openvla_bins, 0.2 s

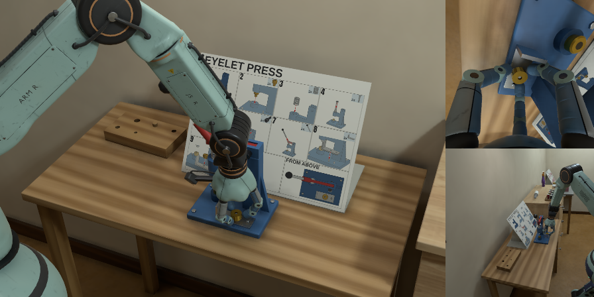R 29 143 1383, 5 68 73, 57 -62 54, 29, tips 0 -22 147, 19 11 147, -19 11 146. Base. Camera 1748, -4 -81 -59

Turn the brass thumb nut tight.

128 128 128 128 128 128 31 128 129 128 125 127 128 130 126 128 128 128 128
